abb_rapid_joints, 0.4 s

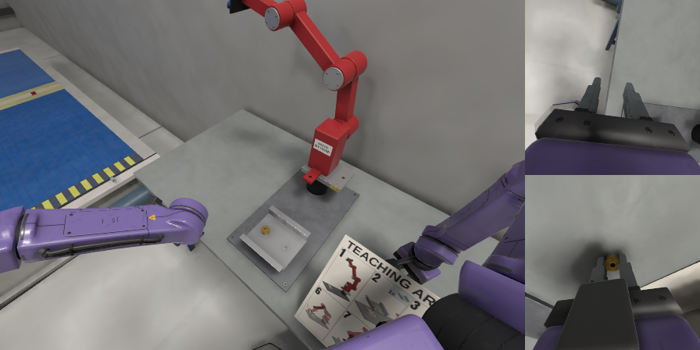R joints 141 50 -39 120 86 4 -63, 228 -496 23, 0 0 -100, -100 -7 0, 25. L joints 101 25 62 112 -95 -87 -25, 502 75 166, 50 14 -86, 50 -85 16, 42. Torso joints 812. Base. Head -18 48. Camera 125 -26 746, 64 -21 -74, -31 -95 0
T_ROB_R: MoveAbsJ [141.1,50.3,-39.3,120.1,85.9,4.5,-62.7], vmax, fine, tool0;
T_ROB_R: g_MoveTo 25.2;
T_ROB_L: MoveAbsJ [101.2,25.2,62.0,112.4,-95.5,-87.1,-25.4], vmax, fine, tool0;
T_ROB_L: g_MoveTo 41.8;
Set_torso [811.9];
Set_base [0.0,0.0,0.0];
Set_head [-18.0,48.0];

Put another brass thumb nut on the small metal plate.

T_ROB_R: MoveAbsJ [133.5,24.1,-38.4,125.4,74.9,-16.1,-38.2], vmax, fine, tool0;
T_ROB_R: g_MoveTo 0.4;
T_ROB_L: MoveAbsJ [101.2,25.2,62.0,112.4,-95.5,-87.2,-25.4], vmax, fine, tool0;
Set_base [-0.3,0.0,0.0];
Set_head [-17.9,48.0];
